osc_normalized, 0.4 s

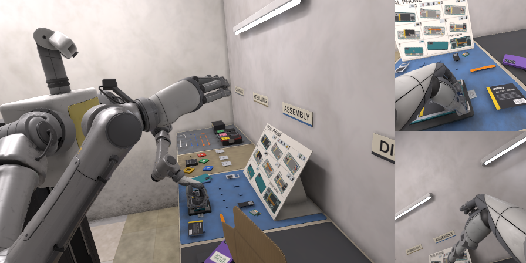R 508 -223 552, 36 90 -24, 88 -24 41, 104, tips 9 -10 133, 25 112 135, 7 113 135, -11 113 131. L 439 111 23, 4 -45 -89, -98 -19 5, 5, tips 17 -36 123, 18 -66 124, 7 -48 78, -11 -44 71. Base. Camera 512 -777 628, -4 96 -28, 99 0 -13

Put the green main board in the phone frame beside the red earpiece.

[-0.001, 0.002, 0.001, 0.000, 0.000, 0.000, -1.00, 0.000, 0.000, 0.000, 0.000, 0.000, 0.000, 0.000, 0.000, 0.000, 0.000, 0.000, 0.000, 0.202, -0.088, 0.178, 0.090, -0.005, -0.012, 0.88, 0.001, 0.007, 0.000, 0.000, -0.007, 0.001, 0.002, 0.010, 0.009, 0.000, 0.000, 0.000, 0.000, 0.000, 0.000]
